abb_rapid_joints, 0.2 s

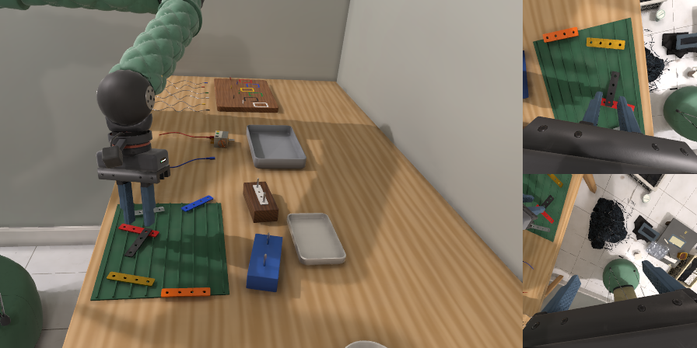R joints 95 29 -81 114 -82 98 -94, 641 18 269, 0 0 -100, 0 -100 0, 110. L joints 92 47 -103 101 82 -67 -8, 837 225 53, 21 -10 -97, -88 -44 -14, 28. Torso joints 626. Camera 1376 -110 498, -55 68 -49, 74 66 8
T_ROB_R: MoveAbsJ [95.3,29.1,-81.4,114.2,-81.6,98.2,-94.0], vmax, fine, tool0;
T_ROB_R: g_MoveTo 110.0;
T_ROB_L: MoveAbsJ [92.5,47.3,-103.2,101.1,82.1,-66.9,-8.3], vmax, fine, tool0;
T_ROB_L: g_MoveTo 27.9;
Set_torso [626.4];

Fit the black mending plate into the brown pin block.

T_ROB_L: MoveAbsJ [91.8,47.2,-103.3,100.9,81.6,-66.4,-8.3], vmax, fine, tool0;
